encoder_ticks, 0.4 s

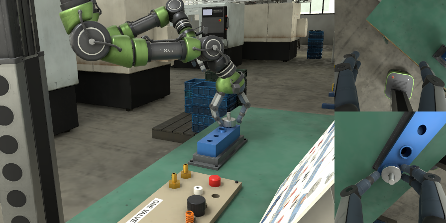R joints -18 9 80 -8 -50 -168, 571 -76 86, 0 0 -100, -99 -14 0, 45, tips 0 -32 145, 12 31 146, -12 30 146. L joints 12 -4 116 40 -95 84, 507 237 219, 37 7 -93, 8 -100 -4, 126, tips 0 75 145, 12 -74 147, -12 -74 147. Torso joints 831. Base. Camera 376 -1107 397, 0 97 -26, 100 -1 -3
1847,2153,2964,1960,1476,141,45,0,-32,145,12,31,146,-12,30,146,2182,2002,3367,2505,973,3005,126,0,75,145,12,-74,147,-12,-74,147,831,0,0,2048

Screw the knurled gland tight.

1846,2149,2967,1962,1479,140,45,0,-31,145,12,31,146,-12,30,146,2182,2002,3368,2505,973,3005,126,0,75,145,12,-74,147,-12,-74,147,831,0,0,2048
